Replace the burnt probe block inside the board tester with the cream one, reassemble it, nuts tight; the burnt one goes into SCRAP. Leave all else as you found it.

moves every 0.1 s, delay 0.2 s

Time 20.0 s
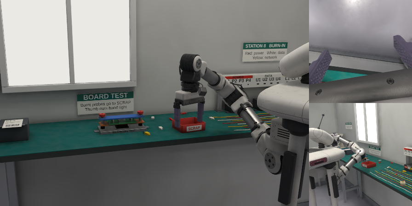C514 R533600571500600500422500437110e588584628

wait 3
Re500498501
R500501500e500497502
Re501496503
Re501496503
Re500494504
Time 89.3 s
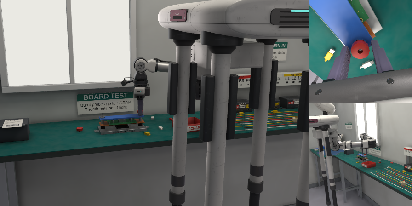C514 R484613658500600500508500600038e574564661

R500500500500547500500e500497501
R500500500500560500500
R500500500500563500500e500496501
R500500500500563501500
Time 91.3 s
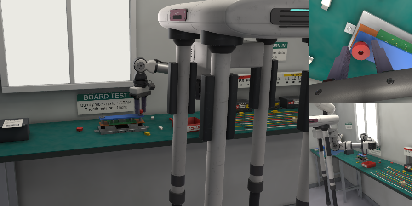C514 R484613658500600500434500425038e573569661

hold
hold
R501500500500476499500e502481501
R501499500500452499500
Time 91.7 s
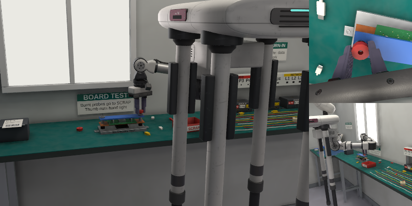C514 R484613658500600500424500435027e573569661

R501499500500438499500e500490500
R501499500500437499500
R501499500500437499500e499498500
R501499500500437499500
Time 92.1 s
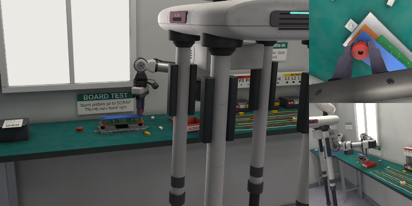C514 R484613658499600500476500403027e574565661

R501499500500437499500e500498500
R501499500500437499500
R501498499501437499500
R501498499501437499500e498499501
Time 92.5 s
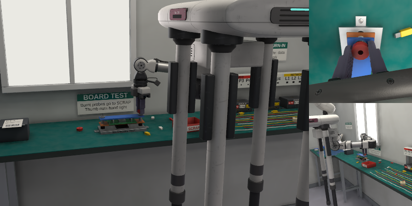C514 R484613658499600500558500419027e574566661

R501498499501437498500
R501498499500437499500e498499500
R501498499500437499500
R501498499500437499500
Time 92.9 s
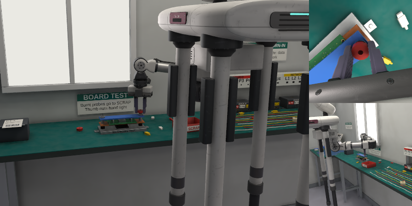C514 R484613658499600500598501481027e574566661

R501498499500437499500e499499501
R501497499500437498500
R502497499500437498500e499498500
R501498499500441499500
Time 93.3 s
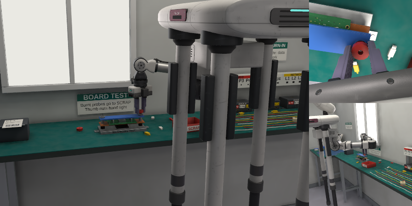C514 R484613658499600500571501571027e574567661

R501500500500461500500
R501501499500483500500
hold
hold
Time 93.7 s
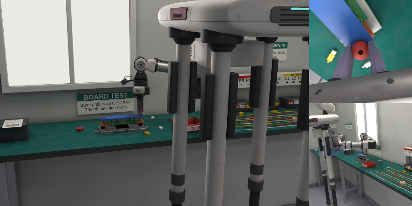C514 R484612658499600500514500599027e573567661

R501495499500502499500
R502489500499504499500
R504483502500513500500e502488500
R508482506500524500500e509476498
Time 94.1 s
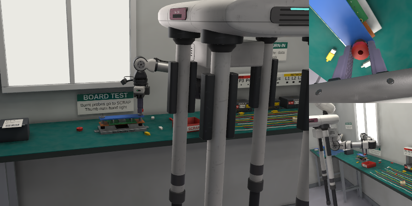C514 R484611658500600501511499599027e573567661

R514490513500535500500e517473494
R521500519500543501500e522482492
R526512522500547501500e528498490
R528515524501548501500
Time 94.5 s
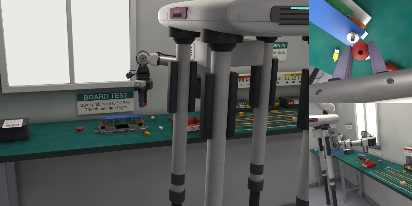C514 R488606661500600500546500589027e576558660

R528523524501548500500
R526528523501547500500
R521536519500542500500e517515493
R516540514500534500500
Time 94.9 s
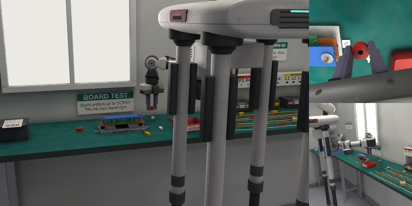C514 R499613671500600501591500541027e587560656

R510536508501523500500
R505528503501513500500
R501519501
R500512500500502500515
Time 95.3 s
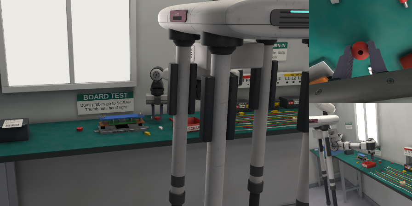C514 R505627676500600501600500500027e592567653

hold
R500502500
hold
hold
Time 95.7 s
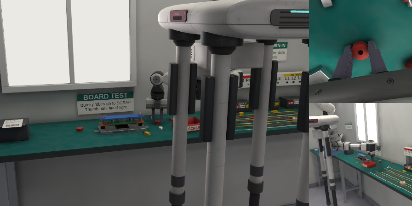C514 R505631676500600501600500497028e592570653

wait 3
R499493500
R499485500500500500524
R499478499500503500500e499487501
R497474498500507500500e497485502
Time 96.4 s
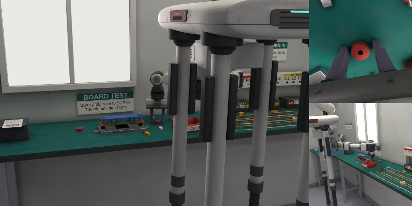C514 R505631676500600501600500497042e592570653

R489466494500515500500e491481506
R480462488500523500500
R468464482500528500500
R460471477500530500500e465482514
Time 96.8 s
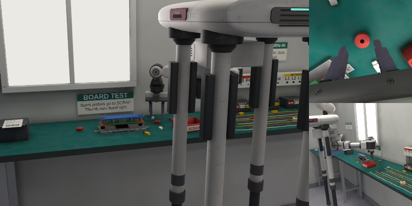C514 R503621675500600501599500487053e591564654

R456476475500531501500e461482513
R456477475500531501500e460481511
R455478475499531501500e456484510
R455478474499531501500e455481507
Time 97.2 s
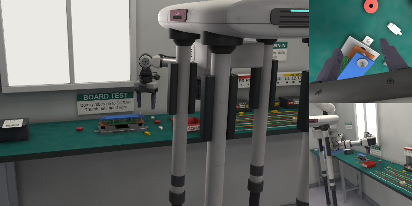C514 R491609668501600501589500454065e578557659

R457480475500530501500
R462482478500528501500
R471490484500525501500
R480500489500521501500
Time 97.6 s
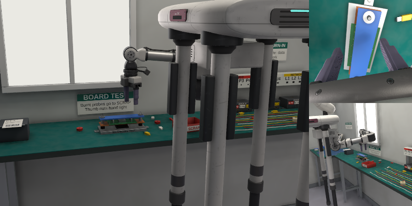C514 R471599656500600500557500418065e560549662

R490508494500515500500
R496510498500508500500
R499507500500503500500
R500503500
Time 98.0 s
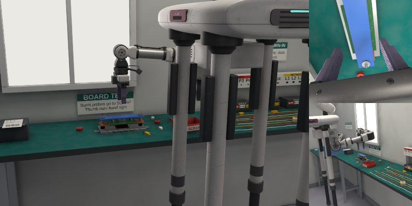C514 R462598651500600500531500405065e551547663

hold
hold
hold
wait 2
R500499501
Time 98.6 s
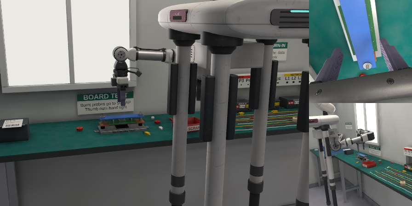C514 R462600651500600500528500404065e551548663

hold
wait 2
R500507500e500499500
R500515500
R500527500
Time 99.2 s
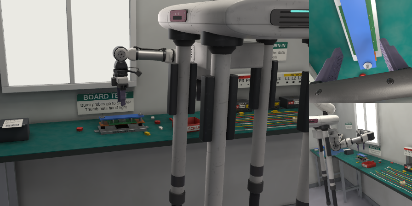C514 R462600652500600500528500404065e551548663

R500533500
R500532500
R500526500
R500520500e501509501
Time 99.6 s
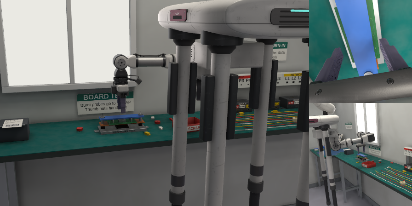C514 R462610652500600500528500404065e551552663

R500516500e499504500
R500509500
hold
hold
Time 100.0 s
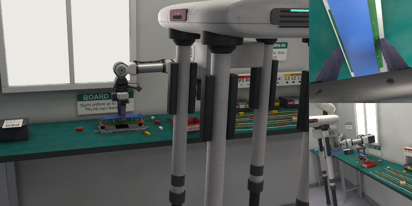C514 R462618652500600500528500404065e551556664

R500500500500501500460
R500500500500501500460
R500500500500500500460
hold
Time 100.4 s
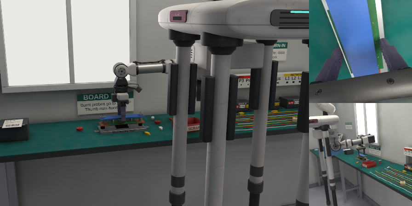C514 R462619652500600500528500404065e551557664

R500500500500500500460
R500500500500500500490
R500500500500500500490
R500500500500500500490
hold
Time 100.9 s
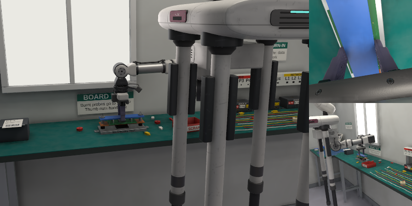C514 R462619652500600500528500404047e551557664

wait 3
R500497500
R500493500
R500488500
R500486500
R500486500
R500488500
